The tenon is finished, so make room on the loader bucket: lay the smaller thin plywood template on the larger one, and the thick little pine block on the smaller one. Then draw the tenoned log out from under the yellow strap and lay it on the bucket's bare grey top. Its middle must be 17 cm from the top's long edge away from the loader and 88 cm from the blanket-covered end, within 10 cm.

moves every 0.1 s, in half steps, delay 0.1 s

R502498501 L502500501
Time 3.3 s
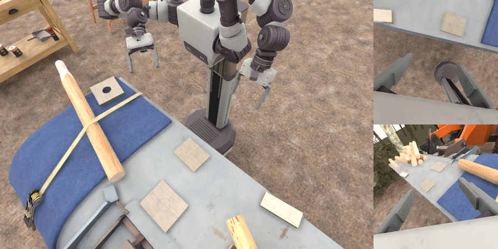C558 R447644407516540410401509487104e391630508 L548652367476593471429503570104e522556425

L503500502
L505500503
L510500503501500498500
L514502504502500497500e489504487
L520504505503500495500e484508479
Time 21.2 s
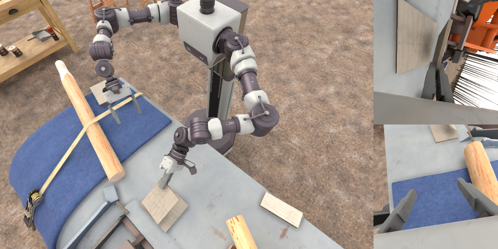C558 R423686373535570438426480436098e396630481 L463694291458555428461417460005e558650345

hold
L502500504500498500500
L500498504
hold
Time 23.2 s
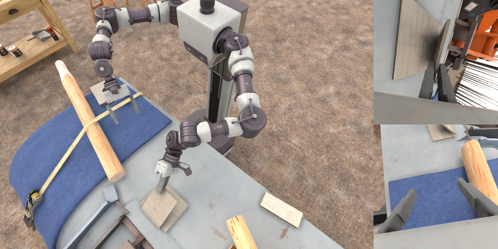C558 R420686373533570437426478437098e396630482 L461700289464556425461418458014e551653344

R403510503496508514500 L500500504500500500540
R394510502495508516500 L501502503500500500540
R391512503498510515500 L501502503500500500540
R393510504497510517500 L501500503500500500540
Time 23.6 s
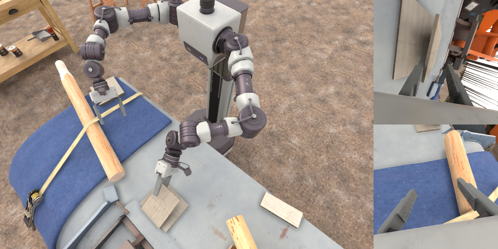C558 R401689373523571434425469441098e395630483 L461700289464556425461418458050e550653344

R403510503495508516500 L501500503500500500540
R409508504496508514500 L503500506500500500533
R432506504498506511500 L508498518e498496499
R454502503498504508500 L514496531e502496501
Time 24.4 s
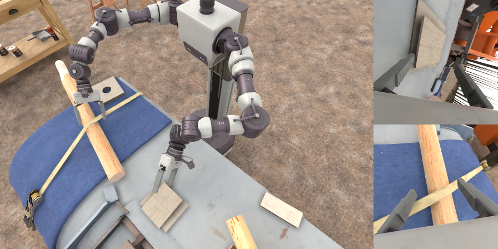C558 R377691373510572431426459447098e396631481 L464700297464556425461418458096e553652345

L556426508502496492500
L583434475505494484500e530440501
L604444450508494479500e550422502
L615450440509492477500e555420509
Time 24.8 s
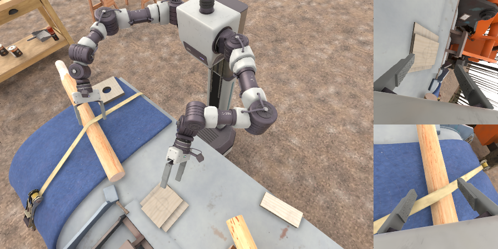C558 R377691373510572431426459447098e396630481 L479686295471561426456423454096e560640345

L617454439509492477500e555438514
L615454440509492477500e545448515
L615458443509492477500e537452515
L618462447510492476500e530452516
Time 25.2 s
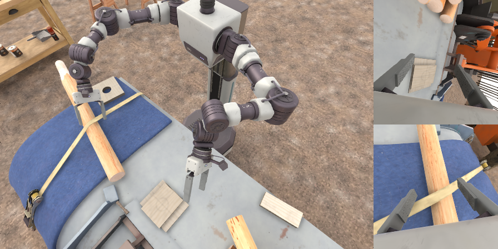C558 R377691373510572431426459447098e396631481 L500679284483568429448432448096e569631347

L625474453509492473500e524454514
L632488462511490469500e520464514
L639506473511488465500e511476509
L637520484512488463500e507492504
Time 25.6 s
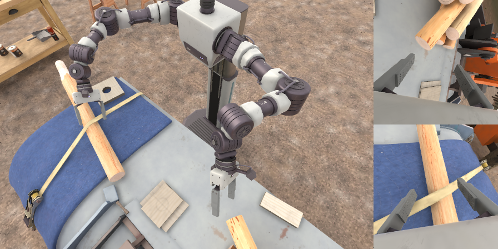C558 R377691373510572431426459447098e396631481 L525675274501575434440447440096e576623350

L634538498514488462500e503498502
L631550510514488462500e502498501
L629560518512486460500e497496501
L624562522512486460500e492500498
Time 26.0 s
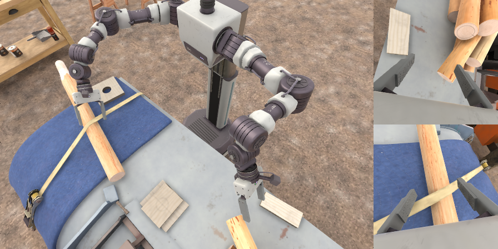C558 R377691373510572431426459447098e396631481 L552684274525578443434470431096e579622352

L620562525514488462500e488510493
L613560525514488464500e487520490
L592548522510490471500e486520489
L563532516508494479500
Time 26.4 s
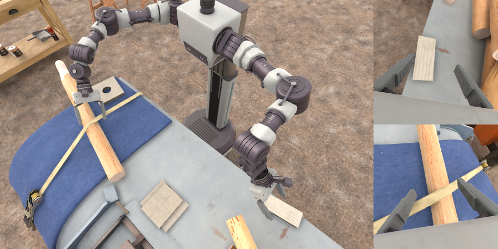C558 R377691373510572431426459447098e396631481 L577698278551573454436496423096e579625351

L532512509
L510502506
L501496505
hold
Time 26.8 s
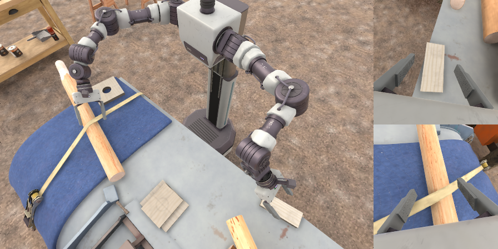C558 R377691373510572431426459447098e396631481 L581700279555571455437500423096e579626351

hold
L503512499500500500489
L504528498e490520494
L506536497e489528491
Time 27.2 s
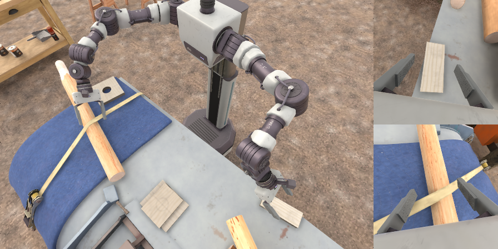C558 R377691373510572431426459447098e396631481 L581701279555571456437500423095e579627351

L506536497498500499500e492530493
L508532495e491528492
L508530498e494528494
L505526499
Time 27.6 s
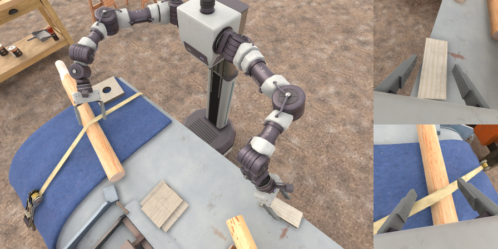C558 R377691373510572431426459447098e396631481 L583710277555570455437500422085e578634350

L506524501
L502514501
hold
hold
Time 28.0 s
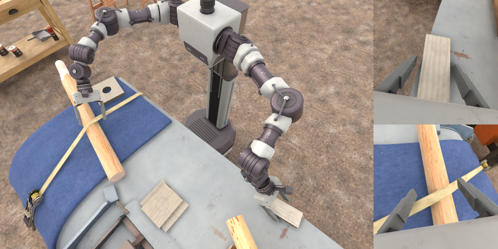C558 R377691373510572431426459447098e396631481 L584713277555570455437500422085e578635349

hold
hold
L502498504500500500464
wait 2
L500496504
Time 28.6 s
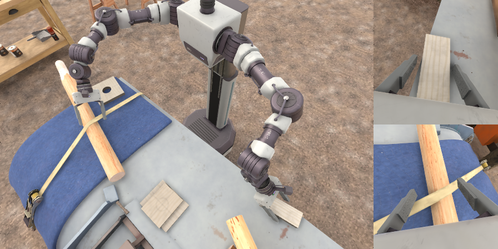C558 R377691373510572431426459447098e396631481 L584714277555570455437500423081e578635349

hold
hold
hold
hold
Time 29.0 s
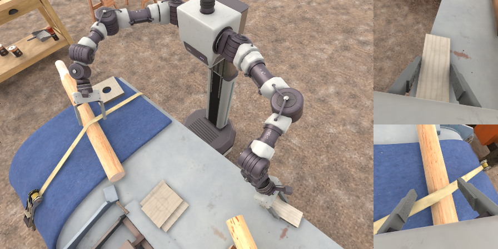C558 R377691373510572431426459447098e396631481 L584714277555570455437500423064e578635349

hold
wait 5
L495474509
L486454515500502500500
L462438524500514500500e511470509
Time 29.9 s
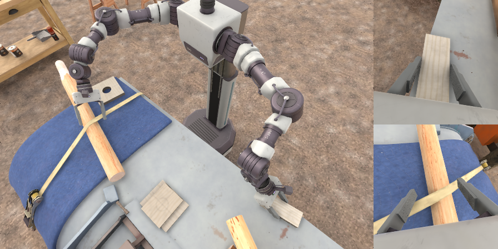C558 R377691373510572431426459447098e396631481 L583711277555571455437500423064e579634350

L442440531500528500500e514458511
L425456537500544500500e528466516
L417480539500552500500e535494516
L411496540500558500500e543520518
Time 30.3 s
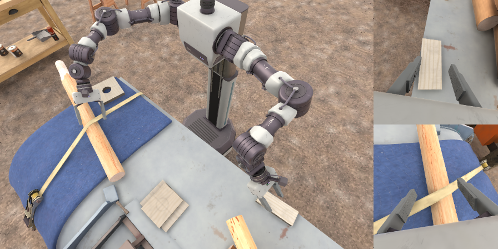C558 R377691373510571431426459447098e396631481 L571701283543571444421500439065e586629353

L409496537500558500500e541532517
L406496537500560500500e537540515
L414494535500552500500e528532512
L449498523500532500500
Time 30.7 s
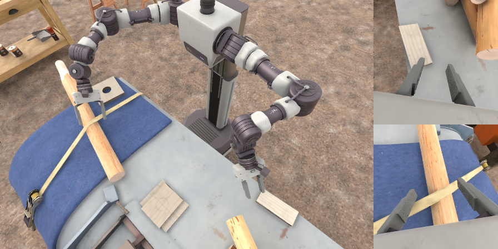C558 R377691373510572431426459447098e396631481 L555701289522570432405500469049e592634356

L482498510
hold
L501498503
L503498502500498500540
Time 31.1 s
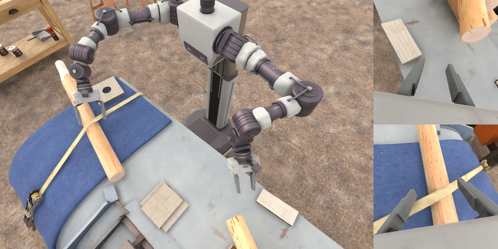C558 R377691373510572431426459447098e396631481 L548701291512570430401500483049e595637357

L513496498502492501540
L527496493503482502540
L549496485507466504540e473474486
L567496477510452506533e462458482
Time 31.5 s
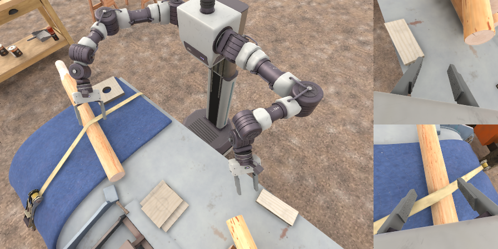C558 R377691373510572431426459447098e396631481 L550701290515571432403500478063e594636357

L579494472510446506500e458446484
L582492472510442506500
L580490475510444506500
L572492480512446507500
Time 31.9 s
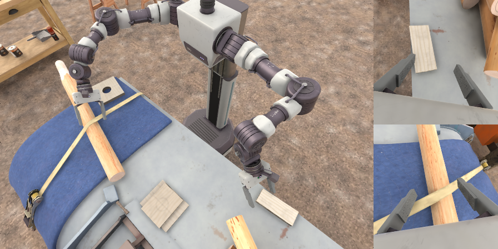C558 R377691373510572431426459447098e396631481 L567700284536578448419498441096e585627353

L558494485509458505500
L538496490505470503500
L520496498
L508496502
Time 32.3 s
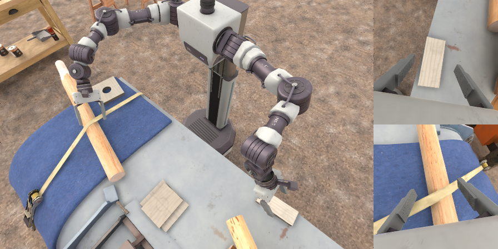C558 R377691373510572431426459447098e396631481 L577700280545582464438500422096e579625351

L502496504500500500500
hold
hold
hold
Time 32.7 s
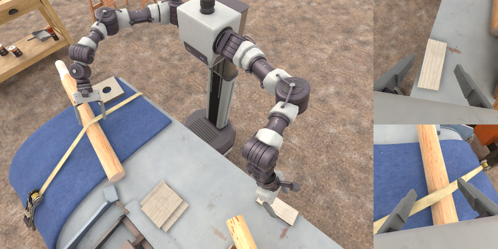C558 R377691373510572431426459447098e396631481 L578700280545582465438500421096e579625351

hold
L502512504500498500489
L505528503
L508538502
L506538501e496524495
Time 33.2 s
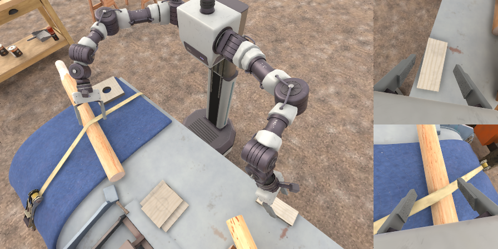C558 R377691373510572431426459447098e396631481 L578704280546582465439500421085e578627350

L508534502e495528492
L507532500e494526494
L506528501e489520491
L504524500e490516494
